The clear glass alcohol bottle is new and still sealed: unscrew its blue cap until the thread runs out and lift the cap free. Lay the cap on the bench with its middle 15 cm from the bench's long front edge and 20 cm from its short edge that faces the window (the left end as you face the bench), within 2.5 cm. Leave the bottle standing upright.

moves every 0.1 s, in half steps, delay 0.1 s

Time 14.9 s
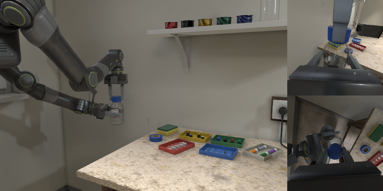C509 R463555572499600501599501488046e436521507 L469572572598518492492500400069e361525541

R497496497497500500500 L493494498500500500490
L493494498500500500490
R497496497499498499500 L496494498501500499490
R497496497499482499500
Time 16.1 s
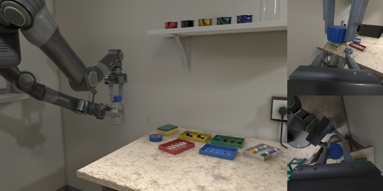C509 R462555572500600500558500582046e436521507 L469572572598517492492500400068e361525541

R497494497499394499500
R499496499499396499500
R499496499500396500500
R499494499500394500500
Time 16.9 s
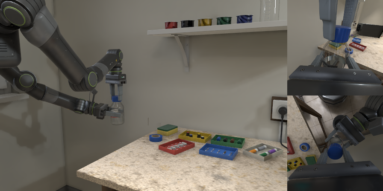C509 R463554572501600500416501555046e436521507 L469572572598518492492500400068e361525541

R497494500499396501500
R496494498501394501500
R496494498501396501500
R496494498499412501500
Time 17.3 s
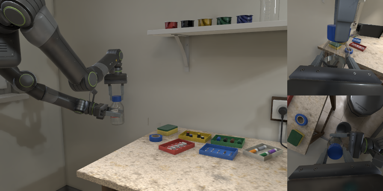C509 R463554572501600501402501479046e436521507 L469572572598518492492500400068e361525541

R496494498499432501500
R496494498499462501500
hold
R496494498500498503500
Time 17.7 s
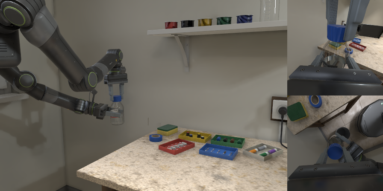C509 R463554572501600501419501441046e436521507 L469572572598518492492499400068e361525541

hold
hold
L495494497501500499514
hold
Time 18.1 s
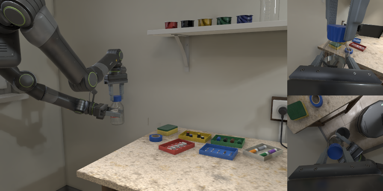C509 R463554572501600501419501441046e436521507 L469572572598518492492500400068e361525541

hold
hold
hold
hold
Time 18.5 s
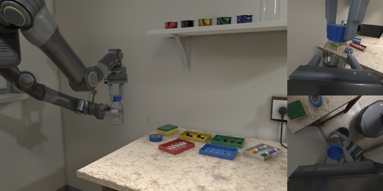C509 R462554572500600500419500441046e436521507 L469572572598518492492500400082e361525541

R499496499499504499500 L495494497500500500528
R499496499499530499500
R496496498501558499500
R496496498501578499500
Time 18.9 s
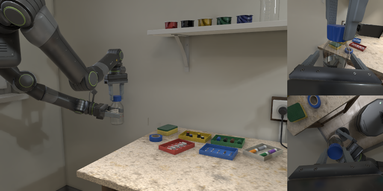C509 R463554572501600500408501461046e436521507 L468572572598518492492500400110e361525541

R497496497500592500500
R499496499500596500500
R497496500500598500500
R496496498500598500500
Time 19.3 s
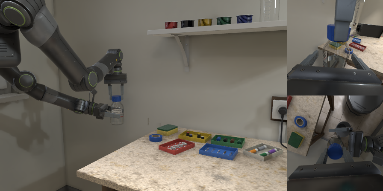C509 R463554572501600500402501522046e436521507 L468572572598518492492500400110e361525541

R496494498500598500500
R497494497500598500500
R499496499500598500500
R499496499500598500500
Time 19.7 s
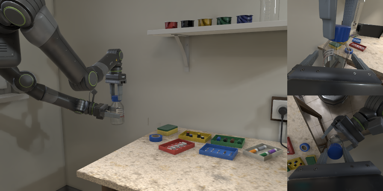C509 R463554572500600499443501582046e436520507 L468572572598518492492500400110e361525541

R497496500501598499500
R496496498501598499500
R500496497500594500500
R516494497500574500500
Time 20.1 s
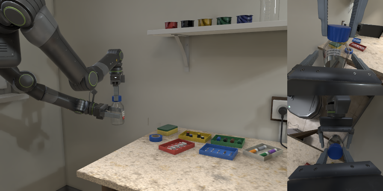C509 R462554572500600500514501599046e437520507 L468572572598518492492500400110e361525541

R536494495500550500500
R563496489500540500500
R584496483500538500500
R595496471501538499500
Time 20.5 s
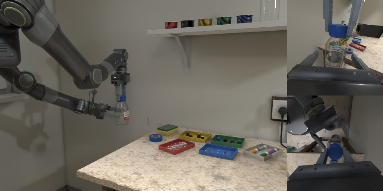C509 R473554571499600499552501585046e446516506 L468572572598518492492500400110e361525541

R594496458501538499500
R588494445499538499500
R580492434499538499500
R571494423499538499500
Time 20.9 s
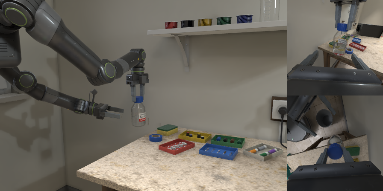C509 R494554561499600499575501567046e459513498 L469572572598518492492500400110e361525541

R561496416500538500500
R554496411501538499500
R548496406499538499500
R542496403499538499500
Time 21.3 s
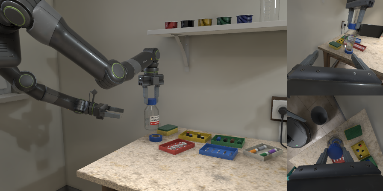C509 R508554542500600500591500542046e468516481 L469572572598518492492500400110e361525541

R538494402500538500500
R534496400500538500500
R533496398499538499500
R533496398499538499500 L495494497
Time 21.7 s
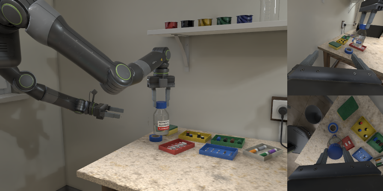C509 R517554521499600500599500513046e474516461 L469572572598518492492500400110e361525541

R533494398500538500500
R533494398500538500500
R533496398500538500500
R531496400500538500500
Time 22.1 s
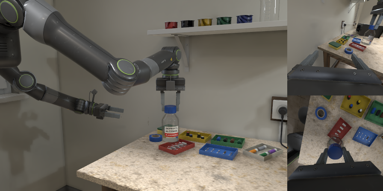C509 R525554498499600500599501484046e479511440 L469572572598518492492500400110e361525541

R531494400499538499500
R533494398497538500500
R533496398497536500500
R533498398499538499500
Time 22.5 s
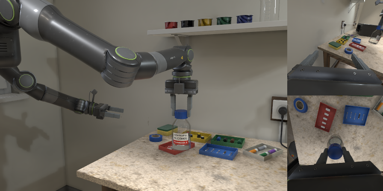C509 R533554476499600500590501456046e480501423 L469572572598518492492500400110e361525541

R532502401500538500500
R528516411500532500500
R521532425499524499500
R514538450499512499500
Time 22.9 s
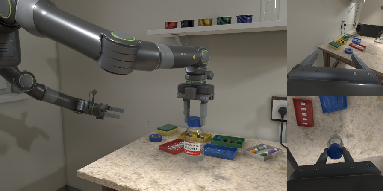C509 R540558455499600500575501434046e480495413 L469572572598518492492500400110e361525541

R504536475
R499526490
R499516496
R497510500
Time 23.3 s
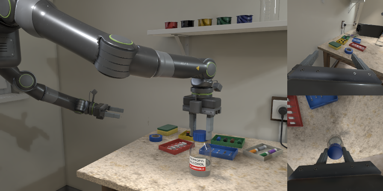C509 R542566450499600500573500432046e478499414 L469572572598518492492500400110e361525541

R494508500
R496512498
R496516498
R497518500
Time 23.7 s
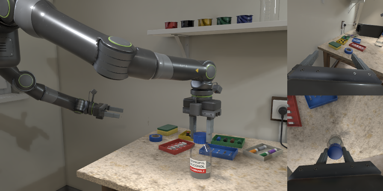C509 R542566450500600500573500432046e479499415 L468571572598517492492500400110e361525541

R496518501
hold
hold
hold
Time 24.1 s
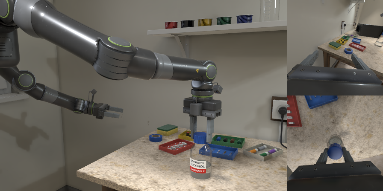C509 R542566450499600500573501432046e479499416 L468571572598518492492500400110e361525541

R494518500500474500500
R494518500500446500500
R494518500500422500500 L499498499
R494518500500406500500
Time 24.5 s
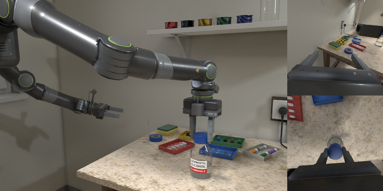C509 R542566450499600500589501454046e479499416 L468571572598518492492500400110e361525541

R494518500499398499500
R493516498499396499500
R493516498499398499500
R495516497500398500500
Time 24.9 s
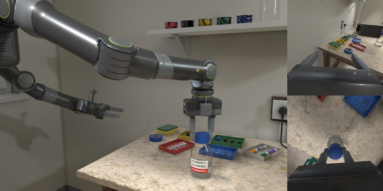C509 R542566450499600500596501528046e479499416 L468572572598518492492500400110e361525541

R495518497500396500500
R493516498499396499500
R493516498501396499500
R496516498500396500500
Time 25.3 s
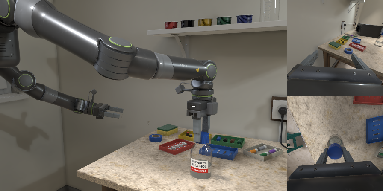C509 R542566450500600499549501587046e479499416 L468572572598518492492500400110e361525541

R496516498500396500500
R493516498501396499500
R494516500500398500500
R494516500501398501500
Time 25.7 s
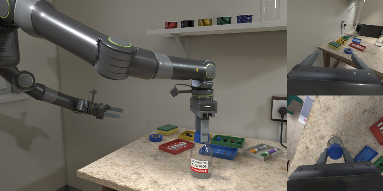C509 R542566450500600499473501596046e479499416 L468572572598518492492500400110e361525541

R494516500501396501500
R494516500501396501500
R493516498501396501500
R493516498501396501500
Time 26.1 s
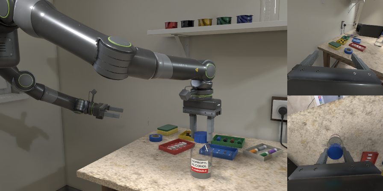C509 R542566450501600499414501550046e479499415 L468571572598518492492500400110e361525541

R493518498501396501500
R492518500500396503500
R493518498500398503500
R493518498500400503500
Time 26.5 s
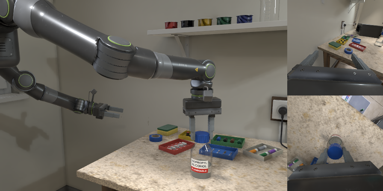C509 R543566450501600500403501475046e479499415 L468571572598518492492500400110e361525541

R492518500499414501500
R492516500499434501500
R490504498500462503500
R492492497500486503500
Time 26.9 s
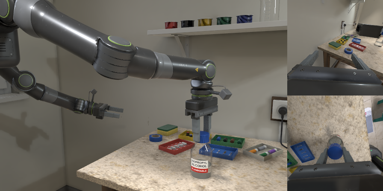C509 R543566450501600500432501427046e478499415 L468572572598518492492500400110e361525541

R493476498
R492460500
R493456498
R496460498
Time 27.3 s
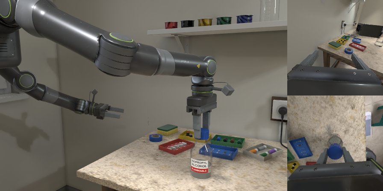C509 R542560450500600500434500425046e479494412 L469572572598518492492500400110e361525541

hold
R497494500
hold
hold
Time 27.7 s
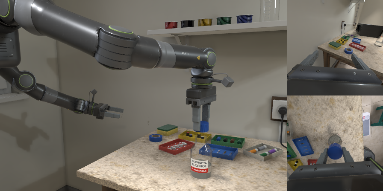C509 R542557450500600500434500425046e480493411 L468572572598518492492500400110e361525541

R481498506
R463500512
R441500524
R422500533
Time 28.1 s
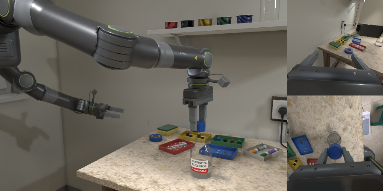C509 R537557452500600500434500425046e478492407 L468572572598518492492500400110e361525541

R413506538
R408516542
R410528540
R414538536
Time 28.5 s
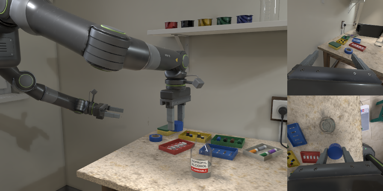C509 R518560461501600500434501425046e473496403 L468572572598518492492500400110e361525541

R425554533
R436568528
R449582521
R464588516
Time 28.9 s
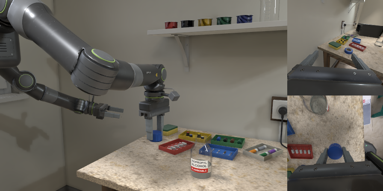C509 R502576468500600500434500425046e463514406 L468572572598518492492500400110e361525541

R478580509
R489568502
R494552500
R497536500
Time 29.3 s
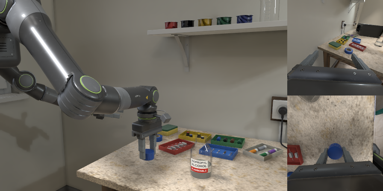C509 R499591470500600500434500425046e455525412 L468572572598518492492500400110e361525541

R499522499
R497514500
R497506500
hold
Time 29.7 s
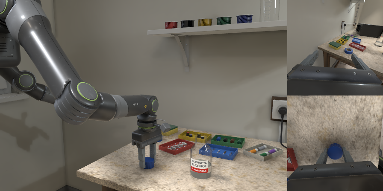C509 R499596470500600500434500425046e453527413 L468572572598518492492500400110e361525541

hold
R499500499500500500514
hold
hold
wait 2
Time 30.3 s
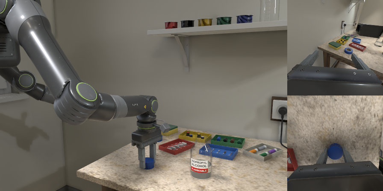C509 R499596470501600500434501425054e453527413 L468572572598518492492500400110e361525541

hold
R497494500500500500520
R497480500
R497462500500500500528
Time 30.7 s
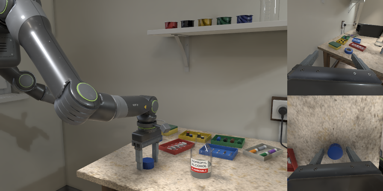C509 R499595470500600500434501425080e454526413 L468572572598518492492500400110e361525541

R499436499
R499418499500500500516
R497414500
R497422500
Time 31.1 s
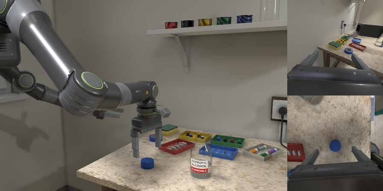C509 R499579470501600500434501425110e460517407 L468572572598518492492500400110e361525541

R497442500
R497464500
R499482499
R499492499
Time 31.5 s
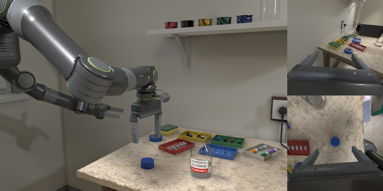C509 R499570470500600500434500425110e465511405 L468572572598518492492500400110e361525541

hold
hold
hold
hold
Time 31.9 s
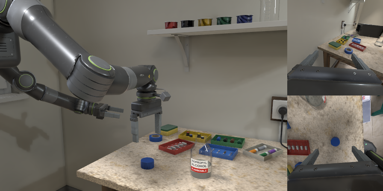C509 R499570470500600500434500425110e465511405 L468572572598518492492500400110e361525541

hold
hold
hold
hold
